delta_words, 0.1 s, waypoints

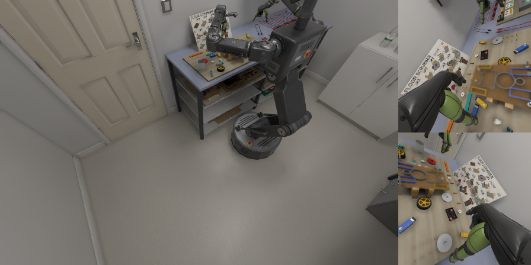R 516 653 1638, 0 100 0, -98 0 22, 71, tips 15 -12 123, 15 105 124, 6 43 74, -10 40 67, -22 39 61. L 170 650 1412, 1 100 -1, -22 -1 -97, 85, tips 15 3 125, 24 -96 126, 7 -96 125, -10 -40 66, -22 -39 60. Base. Camera 1696, -3 83 56, 100 4 0

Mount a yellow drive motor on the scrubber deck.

R left 20 down 70 away 70 cw 36 close 17t500511502i500489502m500500501r500500498l500500498 L right 1 tipaway 0 open 1t500500500i500500500r500500500l500500500 B500500500
